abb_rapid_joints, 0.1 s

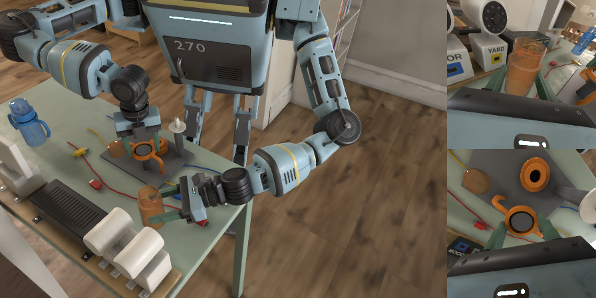R joints 117 31 -102 118 -95 80 -123, 411 -102 86, 0 -1 -100, -50 87 -1, 64. L joints 71 31 -68 88 119 -17 111, 568 -11 56, 37 -90 -21, -92 -38 0, 59. Torso joints 405. Base. Camera 1013 259 739, -70 -16 -70, -23 97 1
T_ROB_R: MoveAbsJ [117.3,31.3,-102.1,117.7,-95.5,79.9,-123.0], vmax, fine, tool0;
T_ROB_R: g_MoveTo 63.9;
T_ROB_L: MoveAbsJ [71.2,30.7,-67.9,87.6,118.8,-17.4,110.8], vmax, fine, tool0;
T_ROB_L: g_MoveTo 58.9;
Set_torso [405.0];
Set_base [0.0,0.0,0.0];

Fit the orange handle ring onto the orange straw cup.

T_ROB_R: MoveAbsJ [119.2,31.6,-100.3,118.4,-92.8,81.6,-123.2], vmax, fine, tool0;
T_ROB_R: g_MoveTo 55.0;
T_ROB_L: g_MoveTo 53.0;
Set_base [-0.2,-0.1,0.0];
